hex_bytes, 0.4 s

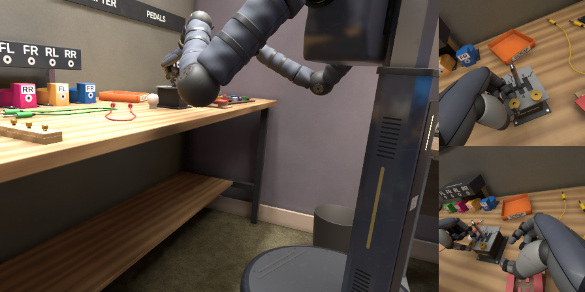R -36 -11 1230, -33 57 -75, -92 0 40, 17, tips 15 25 125, 15 69 125, 6 44 74, -10 40 66, -21 39 60. L -132 44 1088, 13 94 32, 93 0 -38, 5, tips 12 -34 123, 16 -65 126, 6 -44 67, -9 -40 59, -21 -40 53. Base. Camera 882, 1 22 97, 100 -7 0

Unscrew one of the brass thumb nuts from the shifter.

800800800800800800D3D8008008008008008008008008008008008008008008008018068029507F047CFFF80D7FC80C8008008008017FF7E37FC7F67F37FA7F17E48018007FD
